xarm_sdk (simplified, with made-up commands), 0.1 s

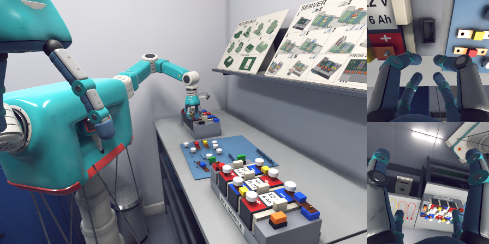R 387 -418 1275, -1 0 -100, 0 100 0, 126, tips 0 -73 123, 72 0 123, 0 72 123, -72 0 123. L 328 482 989, 0 1 -100, 96 -27 0, 29, tips 0 21 123, 21 0 123, 0 -22 123, -21 0 123. Base. Camera 587 -578 1341, -27 91 -32, 96 27 -7
right.set_servo_cartesian([387.3, -418.4, 1275.1, 179.9, -0.3, 179.8])
right.set_gripper_position(850)
right.move_thumb(0.0, -72.6, 123.2)
right.move_index(72.4, 0.0, 123.3)
right.move_middle(0.0, 72.4, 123.3)
right.move_ring(-72.4, 0.0, 123.3)
left.set_servo_cartesian([327.9, 482.2, 988.8, -180.0, -0.6, 74.1])
left.set_gripper_position(195)
left.move_thumb(0.0, 20.7, 122.9)
left.move_index(21.3, 0.0, 123.4)
left.move_middle(0.0, -21.6, 123.0)
left.move_ring(-21.0, 0.0, 122.9)
base.move(0.0, 0.0, 0.0)

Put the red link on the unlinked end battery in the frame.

right.move_index(72.3, 0.0, 123.3)
right.move_middle(0.0, 72.3, 123.3)
right.move_ring(-72.3, 0.0, 123.3)
left.set_servo_cartesian([345.2, 434.8, 966.5, -180.4, -0.4, 92.6])
left.set_gripper_position(197)
left.move_thumb(0.0, 20.4, 123.0)
left.move_index(20.6, 0.0, 123.3)
left.move_middle(0.0, -21.8, 123.0)
left.move_ring(-21.1, 0.0, 122.9)
base.move(0.2, 0.0, 0.0)
